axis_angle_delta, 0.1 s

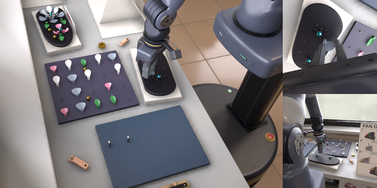R 465 -9 70, 4 -2 -100, 86 51 2, 26. Base. Camera 863 580 815, -35 -53 -77, -88 47 7

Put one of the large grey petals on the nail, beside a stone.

position: 0.0 0.0 -0.7; rotation: -0.19 -0.37 -0.91 1.6; gripper: 0.0
base: 0.0 0.0 0.0
